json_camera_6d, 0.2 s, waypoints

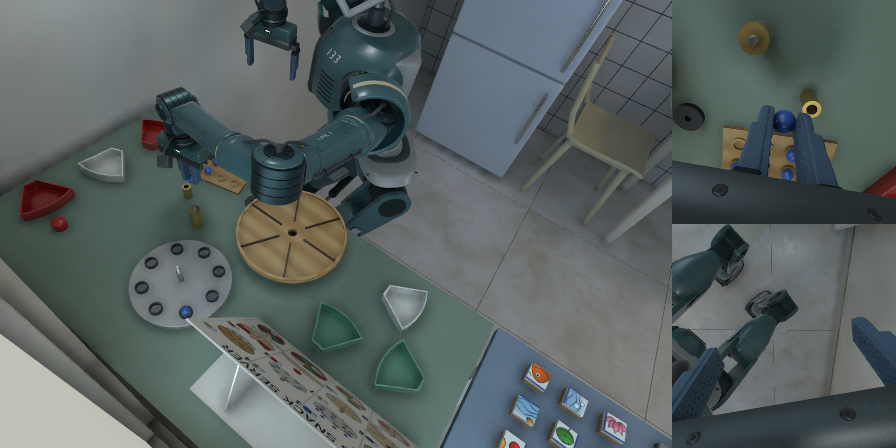R -167 -406 1063, -14 60 78, -92 -37 12, 110. L -345 -113 981, -14 58 80, -90 -42 15, 19. Base. Camera 870, 14 -59 -79
{"right": {"position": [-0.167, -0.406, 1.063], "rotation": [-0.361, 0.707, -0.609, -0.922, -0.369, 0.118], "gripper": 0.110}, "left": {"position": [-0.345, -0.113, 0.981], "rotation": [-0.421, 0.701, -0.576, -0.897, -0.418, 0.146], "gripper": 0.019}, "base": [0.000, 0.000, 0.000]}

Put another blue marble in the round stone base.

{"right": {"position": [-0.167, -0.406, 1.063], "rotation": [-0.361, 0.707, -0.608, -0.922, -0.369, 0.118], "gripper": 0.110}, "left": {"position": [-0.369, -0.064, 0.940], "rotation": [-0.420, 0.697, -0.581, -0.897, -0.417, 0.147], "gripper": 0.015}, "base": [0.000, 0.000, 0.000]}
